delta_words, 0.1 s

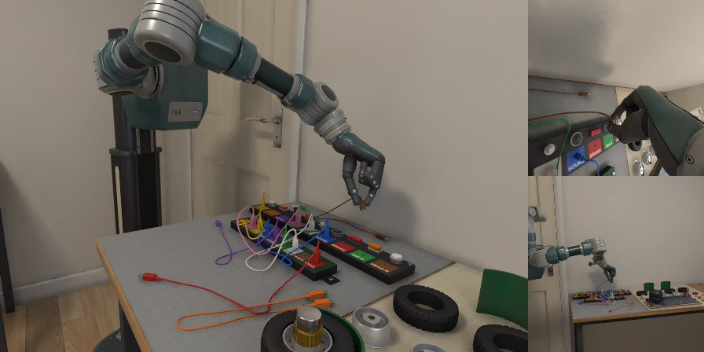R 210 189 662, -3 95 -30, 99 0 -12, 0, tips 15 37 124, 16 57 125, 7 45 63, -10 43 56, -22 42 51. Base. Camera 293, 1 21 98, 100 -3 0

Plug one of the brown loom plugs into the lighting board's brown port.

R left 8 near 7 tipaway 4 cw 9 tipright 1t501509497i501491497m500499500r500499500l501499501 B500500500
